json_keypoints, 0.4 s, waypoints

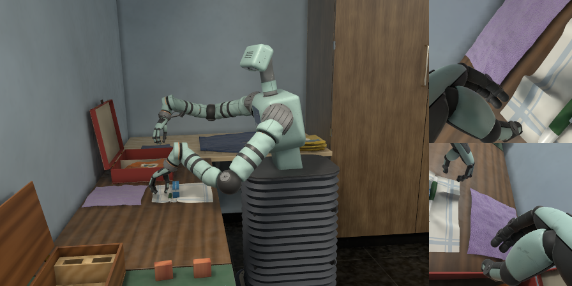R 565 -177 206, 0 2 -100, 58 82 1, 20, tips 14 24 103, 18 55 105, 3 59 105. L 556 105 52, 0 0 -100, -99 14 0, 29, tips 12 -19 105, 17 -60 105, 4 -61 105. Base. Camera 394 1691 625, -5 -97 -23, -100 6 -3
{"right": {"points": [565.0, -179.0, 325.8, 553.1, -193.3, 205.6, 576.4, -160.4, 206.1], "thumb": [13.6, 24.4, 103.1], "index": [17.8, 55.4, 104.6], "middle": [3.2, 59.2, 104.9]}, "left": {"points": [556.2, 105.4, 172.0, 531.9, 109.0, 52.0, 580.6, 102.0, 52.0], "thumb": [12.4, -18.7, 104.8], "index": [17.5, -60.3, 105.4], "middle": [3.8, -60.5, 105.2]}, "base": [0.0, 0.0, 0.000]}

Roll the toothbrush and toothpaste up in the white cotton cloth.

{"right": {"points": [590.2, -102.2, 231.3, 566.8, -112.6, 111.5, 610.8, -90.6, 111.1], "thumb": [13.2, 18.5, 105.0], "index": [17.9, 60.7, 105.3], "middle": [3.3, 60.5, 105.3]}, "left": {"points": [579.0, 100.2, 168.8, 555.9, 106.8, 48.7, 603.2, 93.7, 48.9], "thumb": [12.2, -19.1, 104.9], "index": [17.4, -60.4, 105.4], "middle": [3.8, -59.7, 105.1]}, "base": [-0.2, 0.0, 0.000]}
